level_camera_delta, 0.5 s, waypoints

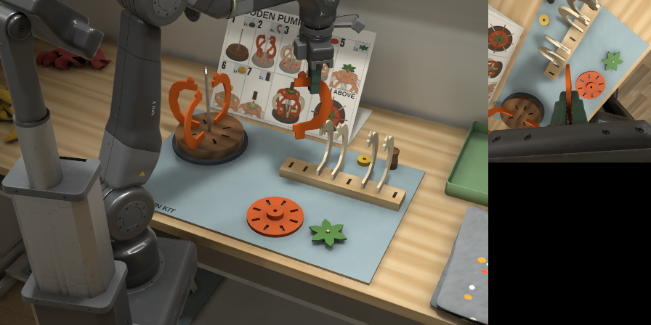R 137 840 1359, -1 100 -2, 19 -2 -98, 5. Camera 1137, -1 61 79, 100 2 0

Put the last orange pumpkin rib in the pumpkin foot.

R351553628501556499495
